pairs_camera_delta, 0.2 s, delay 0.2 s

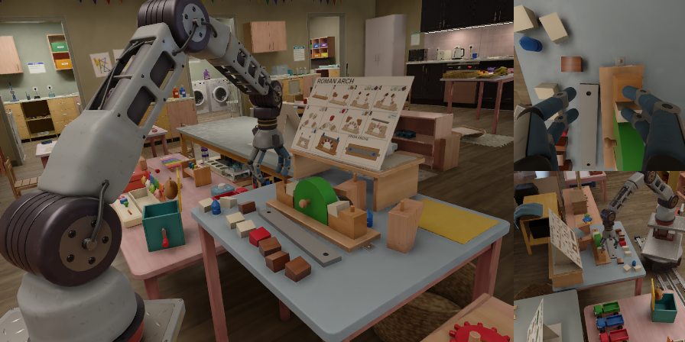R 42 9 1062, 6 93 35, 86 -23 45, 66, tips 18 -41 146, 18 42 146, -18 42 146, -18 -41 146. Base. Camera 472, -9 -95 -31

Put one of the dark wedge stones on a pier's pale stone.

position x=-69 y=+44 z=+26 rotation rx=+1.7 ry=+0.4 rz=+1.1 grip=+1 thumb thumb_x=+0 thumb_y=+0 thumb_z=+0 index index_x=+0 index_y=+0 index_z=+0 middle middle_x=+0 middle_y=+0 middle_z=+0 ring ring_x=+0 ring_y=-1 ring_z=+0
